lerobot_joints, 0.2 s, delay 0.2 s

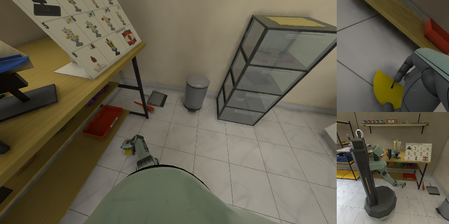R joints -17 25 37 44 -44 -78, 580 274 17, 1 3 -100, 38 93 3, 32, tips 22 21 133, 21 91 135, 8 54 78, -13 51 69. Torso joints 72. Base. Head -10 49. Camera 107 -13 1049, 64 -11 -76, -17 -99 0
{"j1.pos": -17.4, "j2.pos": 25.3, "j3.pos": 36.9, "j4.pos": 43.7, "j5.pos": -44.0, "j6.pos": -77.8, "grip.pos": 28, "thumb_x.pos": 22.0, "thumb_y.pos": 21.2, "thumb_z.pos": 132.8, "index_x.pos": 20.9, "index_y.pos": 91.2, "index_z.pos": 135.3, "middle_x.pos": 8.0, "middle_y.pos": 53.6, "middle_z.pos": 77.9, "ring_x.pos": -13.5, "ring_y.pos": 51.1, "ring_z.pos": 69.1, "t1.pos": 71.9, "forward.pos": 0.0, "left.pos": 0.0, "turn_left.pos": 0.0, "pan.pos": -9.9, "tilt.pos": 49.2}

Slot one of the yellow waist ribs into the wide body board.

{"j1.pos": -17.5, "j2.pos": 20.6, "j3.pos": 51.5, "j4.pos": 37.7, "j5.pos": -51.6, "j6.pos": -68.9, "grip.pos": 15, "thumb_x.pos": 21.5, "thumb_y.pos": 24.1, "thumb_z.pos": 132.5, "index_x.pos": 20.9, "index_y.pos": 87.9, "index_z.pos": 134.6, "middle_x.pos": 8.1, "middle_y.pos": 53.6, "middle_z.pos": 77.8, "ring_x.pos": -13.5, "ring_y.pos": 51.2, "ring_z.pos": 69.2, "t1.pos": 71.9, "forward.pos": 0.0, "left.pos": 0.0, "turn_left.pos": 0.0, "pan.pos": -9.9, "tilt.pos": 49.2}
